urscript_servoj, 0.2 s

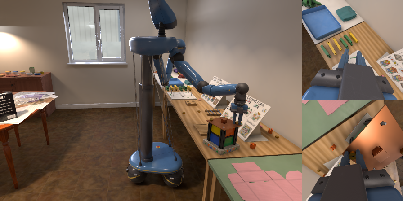R joints 80 55 53 0 -108 45, 193 -836 995, 0 0 -100, -82 57 0, 22. L joints 30 20 142 0 -112 0, 481 448 1155, 66 38 -65, 50 -87 0, 26. Torso joints 675. Base. Camera -757 -1711 1523, 35 88 -31, 93 -37 1
servoj([1.3916, 0.9515, 0.9241, 0.0007, -1.8778, 0.7849]) # right
rq_move(194) # right
servoj([0.5254, 0.3479, 2.4729, 0.0025, -1.9557, 0.0004]) # left
rq_move(185) # left
set_torso([0.675])
set_base([0.000, 0.000, 0.0000])

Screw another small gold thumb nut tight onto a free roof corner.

servoj([1.3927, 0.9581, 0.9124, 0.0015, -1.8725, 1.2552]) # right
rq_move(223) # right
servoj([0.5243, 0.3477, 2.4737, 0.0014, -1.9561, 0.0005]) # left
set_base([0.000, 0.000, 0.0001])
